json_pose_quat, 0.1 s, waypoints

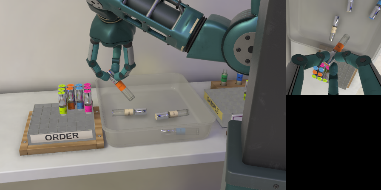R 228 371 138, 22 9 -97, -97 -11 -23, 14, tips 0 -17 152, 10 6 150, -16 9 152. Base. Camera -459 135 427, 88 21 -43, 24 -97 1
{"arm": {"position": [0.228, 0.371, 0.138], "rotation": [0.105, -0.743, 0.659, -0.054], "gripper": 0.014, "thumb": [0.000, -0.017, 0.152], "index": [0.010, 0.006, 0.150], "middle": [-0.016, 0.009, 0.152]}, "base": [0.000, 0.000, 0.000]}

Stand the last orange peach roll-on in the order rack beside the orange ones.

{"arm": {"position": [0.211, 0.390, 0.141], "rotation": [0.161, -0.698, 0.697, -0.029], "gripper": 0.000, "thumb": [0.000, -0.014, 0.151], "index": [0.010, 0.005, 0.149], "middle": [-0.012, 0.006, 0.150]}}
